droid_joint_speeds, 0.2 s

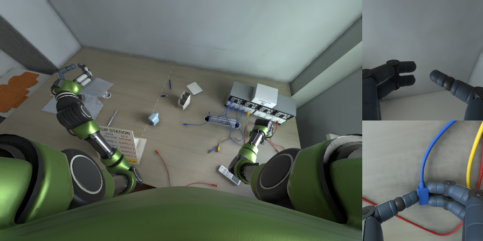R joints 40 11 75 -38 -70 -99, 425 -586 753, 8 -2 -100, 34 94 0, 10, tips 0 -13 127, 12 14 131, -12 14 130. L joints 35 0 141 -1 -40 -89, 553 419 1314, 99 -9 13, 8 99 12, 20, tips 0 19 129, 12 -18 130, -12 -18 130. Torso joints 667. Base. Head 0 62. Camera 113 -16 1654, 46 1 -89, 0 -100 -1

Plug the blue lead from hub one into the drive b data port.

[0.00, 0.00, -0.01, 0.00, 0.00, 0.01, 1.00, 0.000, 0.000, 0.000, 0.000, 0.000, 0.000, 0.000, 0.000, 0.000, 0.00, 0.00, 0.00, 0.00, 0.00, 0.00, 0.84, 0.000, 0.000, 0.000, 0.000, 0.000, 0.000, 0.000, 0.000, 0.000, 0.000, 0.000, 0.000, 0.00, 0.00, 0.00]
